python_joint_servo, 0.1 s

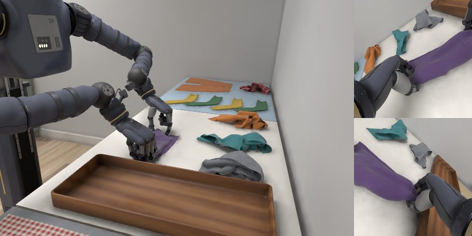R joints 46 39 -73 113 21 -73 70, 501 -103 16, 1 5 -100, 100 7 1, 15, tips 15 25 124, 15 67 125, 6 43 70, -10 41 63, -22 40 57. L joints 52 45 -84 118 19 -69 85, 480 111 17, 2 -14 -99, -100 0 -2, 23, tips 15 -21 124, 15 -73 125, 6 -44 74, -10 -40 66, -21 -39 59. Torso joints 658. Base. Camera 781 -744 401, -25 91 -34, 96 28 4
right.servo_j([0.801, 0.683, -1.277, 1.969, 0.359, -1.273, 1.228])
right.gripper.move(0.015)
right.move_thumb(0.015, 0.025, 0.124)
right.move_index(0.015, 0.067, 0.125)
right.move_middle(0.006, 0.043, 0.070)
right.move_ring(-0.010, 0.041, 0.063)
right.move_little(-0.022, 0.040, 0.057)
left.servo_j([0.912, 0.779, -1.468, 2.058, 0.338, -1.203, 1.491])
left.gripper.move(0.023)
left.move_thumb(0.015, -0.021, 0.124)
left.move_index(0.015, -0.073, 0.125)
left.move_middle(0.006, -0.044, 0.074)
left.move_ring(-0.010, -0.040, 0.066)
left.move_little(-0.021, -0.039, 0.059)
torso.move(0.658)
base.move(0.000, 0.000, 0.000)

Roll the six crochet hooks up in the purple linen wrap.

right.gripper.move(0.020)
right.move_thumb(0.015, 0.022, 0.124)
right.move_index(0.015, 0.072, 0.125)
right.move_middle(0.006, 0.043, 0.073)
right.move_ring(-0.010, 0.041, 0.064)
right.move_little(-0.021, 0.039, 0.059)
left.gripper.move(0.004)
left.move_thumb(0.016, -0.035, 0.121)
left.move_index(0.016, -0.060, 0.122)
left.move_middle(0.006, -0.044, 0.072)
left.move_ring(-0.010, -0.040, 0.064)
left.move_little(-0.021, -0.039, 0.056)
